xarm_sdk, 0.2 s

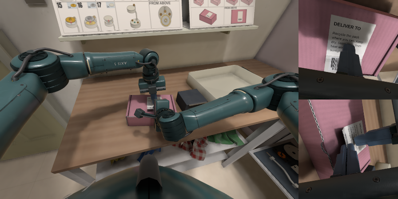R 447 -30 98, 81 15 -57, 57 1 82, 0. L 502 -27 95, -4 -14 -99, 3 -99 14, 0. Base. Head 0 43. Camera 112 0 468, 73 0 -68, 0 -100 0
right.set_servo_cartesian([446.9, -29.5, 98.4, 124.7, -4.6, 97.3])
right.set_gripper_position(0)
left.set_servo_cartesian([502.5, -26.5, 94.5, 172.1, 2.6, 1.3])
left.set_gripper_position(0)
base.move(0.0, 0.0, 0.0)
head.move(-0.1, 43.0)

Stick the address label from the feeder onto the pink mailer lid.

right.set_servo_cartesian([446.9, -29.5, 98.9, 124.7, -4.6, 97.3])
right.set_gripper_position(93)
left.set_servo_cartesian([500.4, -26.5, 83.5, 172.0, 2.8, 1.3])
left.set_gripper_position(32)
base.move(0.0, -0.2, 0.0)
